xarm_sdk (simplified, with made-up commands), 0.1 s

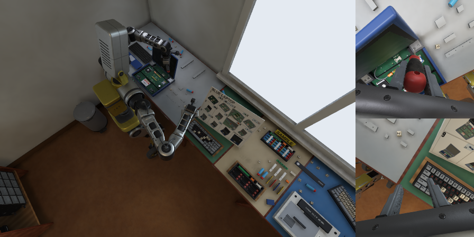R 304 -356 173, 16 20 -97, 76 -65 -1, 48. L 445 89 191, 1 -1 -100, -68 -73 0, 32. Base. Camera -53 -726 1268, 23 34 -91, 79 -61 -2
right.set_servo_cartesian([303.6, -356.3, 172.8, -179.7, -14.9, 49.7])
right.set_gripper_position(369)
left.set_servo_cartesian([445.3, 88.9, 191.0, 179.8, -1.0, -43.1])
left.set_gripper_position(245)
base.move(0.0, 0.0, 0.0)

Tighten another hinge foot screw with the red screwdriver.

right.set_servo_cartesian([303.7, -356.3, 172.7, -179.7, -14.9, 49.6])
left.set_servo_cartesian([445.1, 89.6, 191.5, 179.8, -1.0, -16.3])
left.set_gripper_position(228)
